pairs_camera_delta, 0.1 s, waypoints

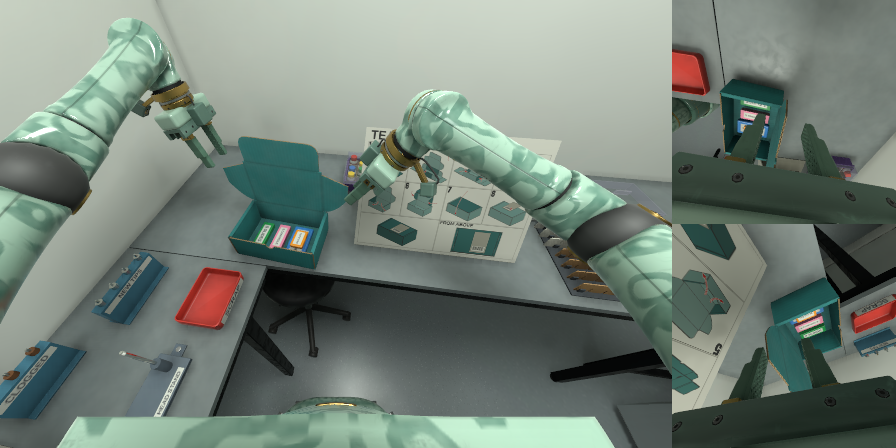R 43 -70 505, -51 42 75, -41 65 -64, 42. L -292 -164 556, 23 67 71, 22 -75 63, 44. Base. Head 0 50. Camera 530, 0 -64 -77

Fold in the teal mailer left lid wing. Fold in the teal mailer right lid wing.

R: position x=+8 y=-11 z=+9 rotation rx=+3.3 ry=-5.9 rz=-4.0 | L: position x=+0 y=+0 z=+0 rotation rx=+0.1 ry=+0.2 rz=+0.0 | base forward=+0 left=+0 turn_left=+0.0 | head pan=-0.1 tilt=-0.3
